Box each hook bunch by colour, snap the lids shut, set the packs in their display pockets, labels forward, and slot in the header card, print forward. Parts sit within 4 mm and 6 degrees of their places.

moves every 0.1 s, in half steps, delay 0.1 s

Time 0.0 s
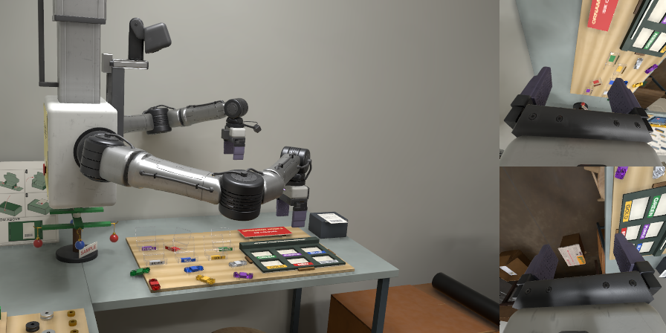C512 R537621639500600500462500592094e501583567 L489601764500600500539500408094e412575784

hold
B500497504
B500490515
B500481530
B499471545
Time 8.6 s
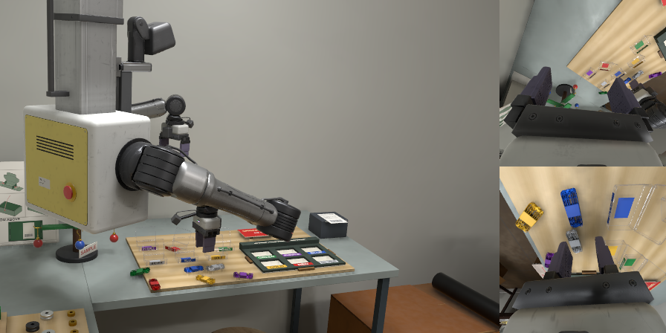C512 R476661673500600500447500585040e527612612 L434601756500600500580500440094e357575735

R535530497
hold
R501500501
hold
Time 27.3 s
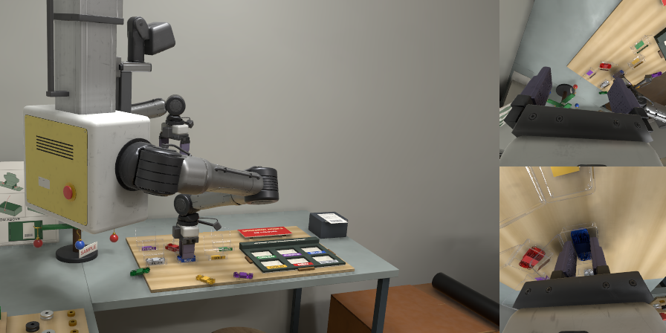C512 R457673687500600500539500408027e514595638 L433601756500600500580500440094e357575735

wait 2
R500500500501500499494
hold
R500500500500500500500
hold
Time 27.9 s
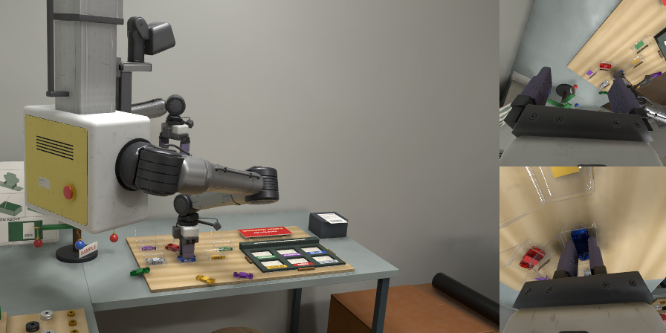C512 R457673687501600500538500408021e514595638 L433601756500600500580500440094e357575735

R500486500
R500460500
R506448487500512500500
R520458462500530500500e535472472
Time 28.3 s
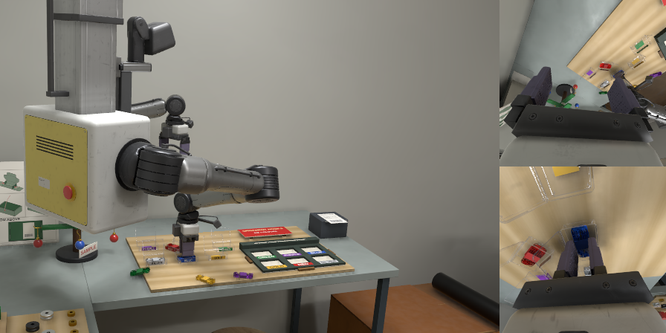C512 R457669687500600500538500408021e515593638 L433601756500600500580500440094e357575735

R533480433500548500519e548486452
R542494417500558500500e557494436
R546504410500562500500
R546508410500560500500
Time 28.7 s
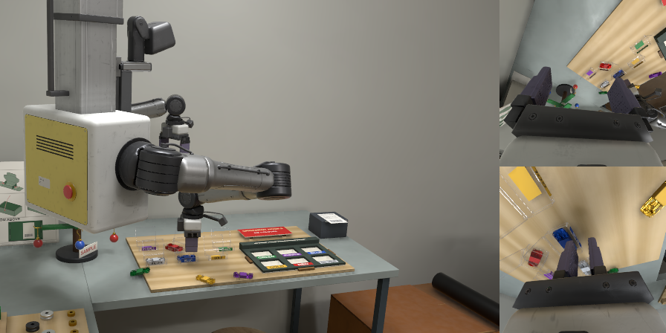C512 R463663676500600500510500400021e524590629 L433601756500600500580500440094e357575735

R546508410499556501500
R544508411499556501500
R539508420500550500500
R530506439499538499500
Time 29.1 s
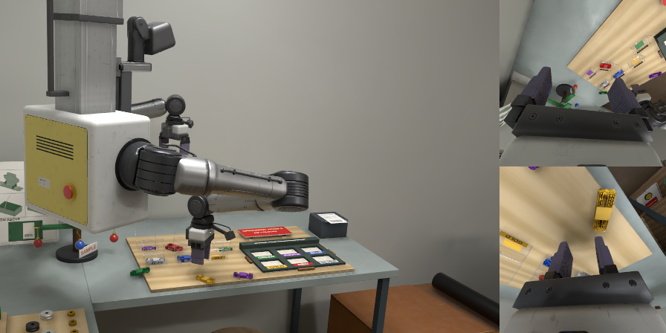C512 R472665657500600500469500405040e535592611 L433601756500600500580500440094e357575735

R519502461499524499500
hold
hold
R499500501500500500500
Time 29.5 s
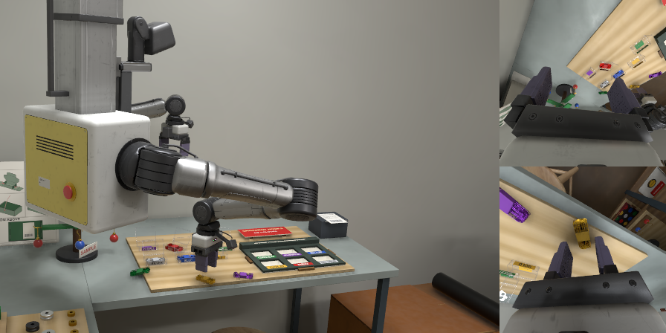C512 R477666648501600500451500413040e538594601 L433601756500600500580500440094e357575735

R500500500
hold
R500512500
R500534500
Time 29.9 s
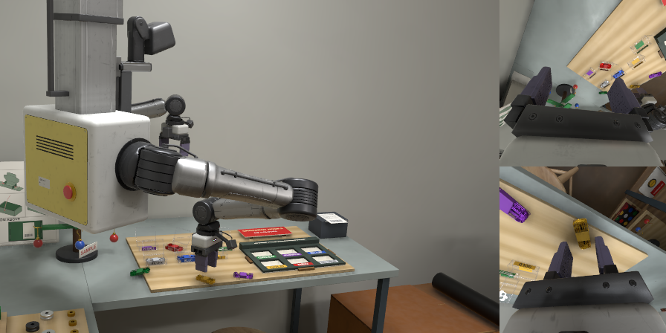C512 R477666648501600500451500413040e538594601 L433601756500600500580500440094e357575735

R500544500
R500540500
R500524500500500500481
hold
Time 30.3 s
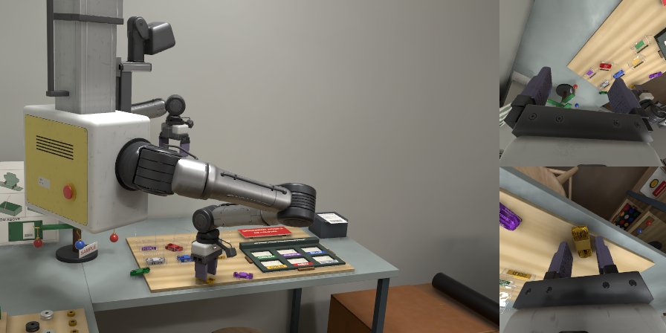C512 R477673648500600500451500413040e537598601 L433601756500600500580500440094e357575735

R500502500
hold
hold
hold
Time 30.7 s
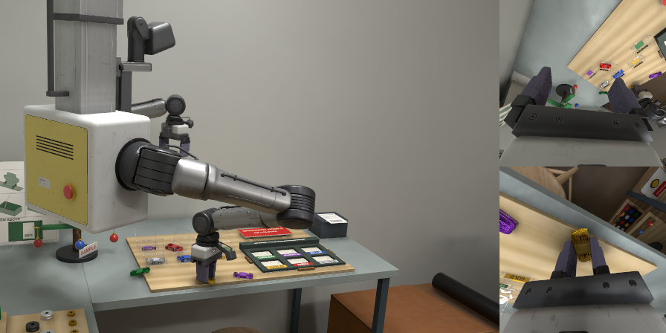C512 R477674648500600500451500413024e537599601 L433601756500600500580500440094e357575735

R500488500
R500468500e507476501
R502444504500492500500e509460505
R503428511500476500500e509450508
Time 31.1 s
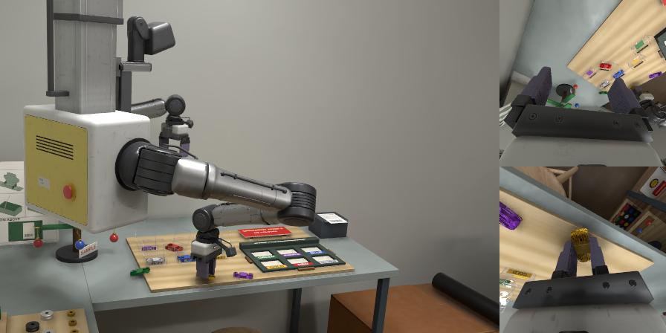C512 R477670648500600500451500413024e537597601 L433601756500600500580500440094e357575735

R503426532500460500500e504442522
R506436559499448501500
R506456586499446501500
R509480601500450500500
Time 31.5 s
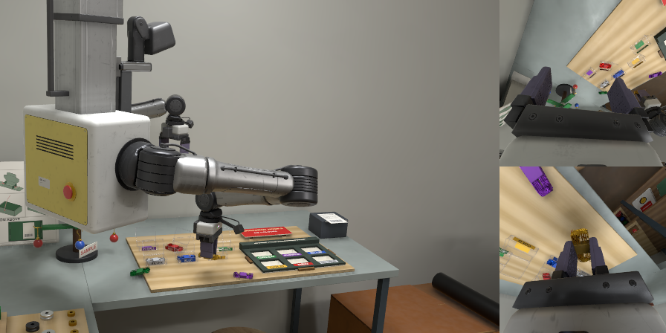C512 R478656656500600500479500402024e538586606 L433601756500600500580500440094e357575735

R509498604501454499500
R509504604500456500500
R510506606500456500500
R510508606503456500500
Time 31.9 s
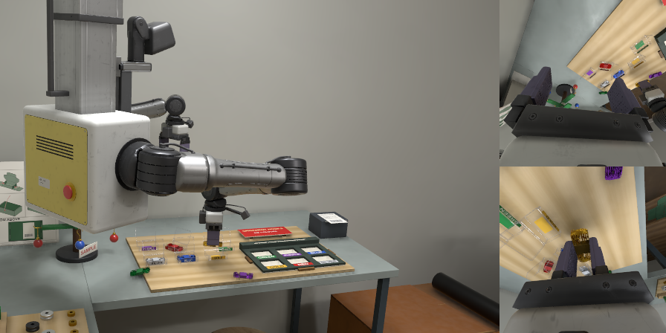C512 R480655678500600499511499401024e532583619 L433601756500600500580500440094e357575735

R510508594503462500500
R507506576500470500500e463502547
R504504549500480500500
R503500524501490499500
